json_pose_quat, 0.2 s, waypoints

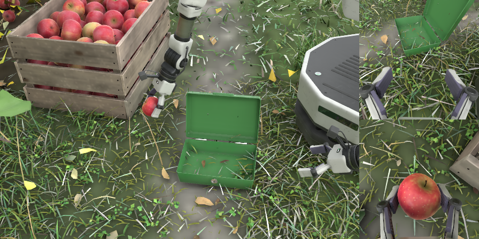R 582 -561 101, 50 -15 -85, -28 -96 1, 68. L 441 15 148, 28 -82 -50, -95 -32 0, 96. Camera 1269 494 1044, -48 -62 -62, -76 64 -5
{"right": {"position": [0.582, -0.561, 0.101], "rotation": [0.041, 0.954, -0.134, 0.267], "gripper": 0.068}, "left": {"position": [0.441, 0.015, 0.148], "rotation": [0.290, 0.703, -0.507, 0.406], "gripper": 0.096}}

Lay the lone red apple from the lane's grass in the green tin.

{"right": {"position": [0.589, -0.544, 0.122], "rotation": [0.033, 0.957, -0.122, 0.259], "gripper": 0.063}}
